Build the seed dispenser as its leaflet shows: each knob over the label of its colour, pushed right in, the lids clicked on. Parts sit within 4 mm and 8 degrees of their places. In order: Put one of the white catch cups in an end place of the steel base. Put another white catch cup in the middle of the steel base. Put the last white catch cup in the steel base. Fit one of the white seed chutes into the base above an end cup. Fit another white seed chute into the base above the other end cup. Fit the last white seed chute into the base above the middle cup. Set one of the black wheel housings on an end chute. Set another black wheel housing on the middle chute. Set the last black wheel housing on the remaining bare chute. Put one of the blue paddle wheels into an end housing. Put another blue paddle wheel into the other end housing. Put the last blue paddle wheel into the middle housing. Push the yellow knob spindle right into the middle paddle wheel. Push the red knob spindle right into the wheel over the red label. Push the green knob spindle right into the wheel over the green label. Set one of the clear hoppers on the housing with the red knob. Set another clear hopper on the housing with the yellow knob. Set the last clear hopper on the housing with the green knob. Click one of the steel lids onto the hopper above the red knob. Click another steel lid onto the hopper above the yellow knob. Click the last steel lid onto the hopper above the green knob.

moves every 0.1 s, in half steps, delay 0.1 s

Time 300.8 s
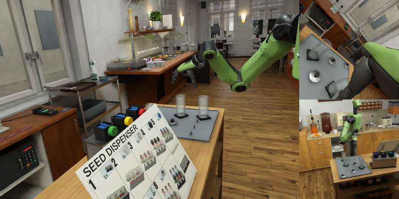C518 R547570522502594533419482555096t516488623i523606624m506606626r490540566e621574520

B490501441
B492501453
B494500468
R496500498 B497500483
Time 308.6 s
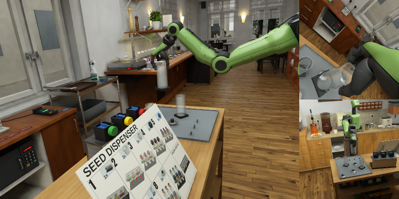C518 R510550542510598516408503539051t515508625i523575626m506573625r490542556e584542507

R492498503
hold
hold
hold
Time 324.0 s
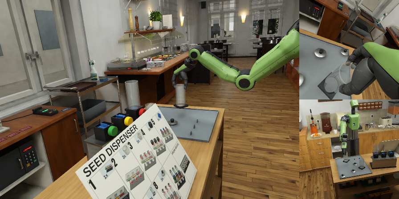C518 R541577553500600500431500572051t515512625i525578625m506579625r490542558e615568511

R531380494500510504500
R534390493500510504500r500501499
R533404495500510504500
R527426495498508504500
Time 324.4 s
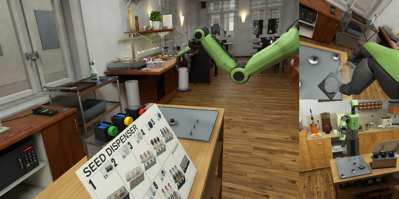C518 R547554552496600501436497577051t515512625i525578625m506579625r490543556e611560516

R521446497498506504500
R512470499499504502500
R504488500
hold
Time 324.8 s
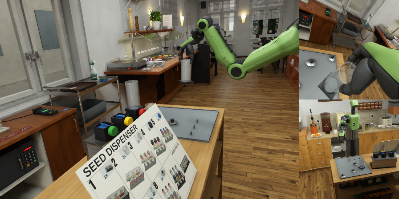C518 R550547551495600500439497579051t515513625i525578625m506579625r490543556e610557518

hold
B500500503
B500500511
B500500523
B500500536
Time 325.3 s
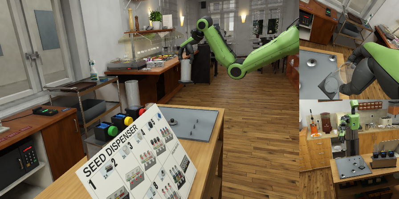C518 R548547550495600500438497578051t515513625i525578625m506579625r490543556e609557517

R497500497 B500500548
R497500497 B500500558
R497500497 B500500566
Rt503531493i497485497 B500500573
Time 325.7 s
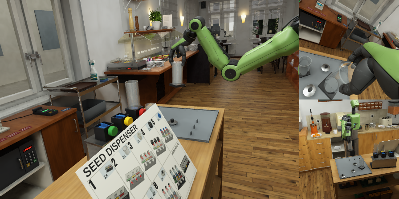C518 R533547534495600499428497570051t515513625i525578625m506579625r490543556e597557509

B500500577
B500500580
R501498498 B500500580
B500500579
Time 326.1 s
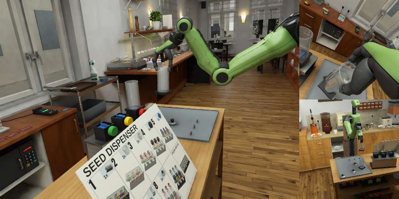C518 R509547498495600498413497550051t516513625i524579625m506579625r490543556e576557488

B500500575
B500500570
B500500562
B500500552
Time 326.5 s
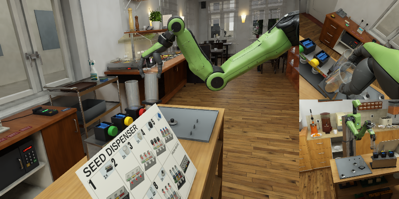C518 R498547468496600497405497532051t516513624i524579625m506579625r490543556e567557473

B500500542
R501498503 B500500530
B500500517
R501498503
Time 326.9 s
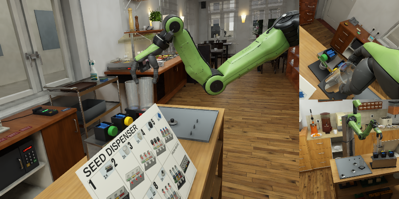C518 R493547446496600497402497520051t516513625i524579625m506579625r490543556e561557460

hold
hold
hold
R501500498
